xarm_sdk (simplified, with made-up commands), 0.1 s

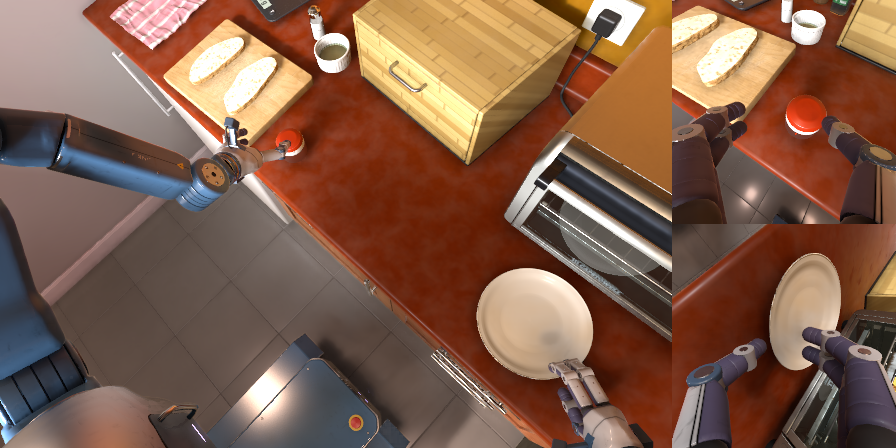R 608 -309 56, 37 56 -74, 42 61 67, 38, tips 0 -28 145, 12 28 146, -12 28 146. L 584 406 97, 67 37 -64, 48 -88 0, 82, tips 0 50 146, 12 -49 147, -12 -49 147. Camera 431 -123 830, 15 35 -92, 69 -71 -15
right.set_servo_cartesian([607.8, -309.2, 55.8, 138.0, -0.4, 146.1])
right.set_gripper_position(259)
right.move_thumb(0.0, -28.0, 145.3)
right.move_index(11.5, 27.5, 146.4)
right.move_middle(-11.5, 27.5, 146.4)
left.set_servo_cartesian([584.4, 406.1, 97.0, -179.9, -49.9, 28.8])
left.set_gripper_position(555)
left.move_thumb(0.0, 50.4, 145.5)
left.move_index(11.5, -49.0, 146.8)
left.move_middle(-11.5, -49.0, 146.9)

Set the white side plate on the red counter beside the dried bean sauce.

right.set_servo_cartesian([612.7, -301.8, 37.4, 137.9, -0.3, 146.1])
right.set_gripper_position(202)
right.move_thumb(0.0, -23.7, 145.3)
right.move_index(11.5, 23.1, 146.4)
right.move_middle(-11.5, 23.1, 146.4)
left.set_servo_cartesian([584.8, 405.9, 96.5, -179.9, -49.8, 28.8])
left.set_gripper_position(560)
left.move_thumb(0.0, 50.7, 145.5)
left.move_index(11.5, -50.2, 146.9)
left.move_middle(-11.5, -49.3, 146.9)
